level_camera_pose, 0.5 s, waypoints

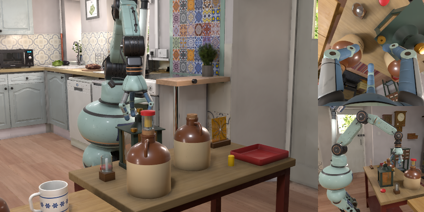R -88 261 1384, 1 100 1, 69 -1 72, 62, tips 0 -39 146, 34 20 146, -34 19 146. Base. Camera 498, 0 16 99, 100 1 0
R478565596501600501569499572062t500500500i500500500m500500500 B500500500

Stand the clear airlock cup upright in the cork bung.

R451593590500600501577499564063t500501500i499499500
